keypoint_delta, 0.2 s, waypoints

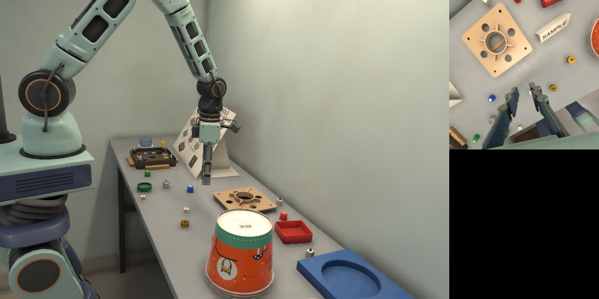R -28 419 1014, 0 100 1, 11 1 -99, 30. Base. Camera 543, 2 31 95, 100 -7 0

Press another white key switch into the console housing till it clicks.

R542499468506500498493500498
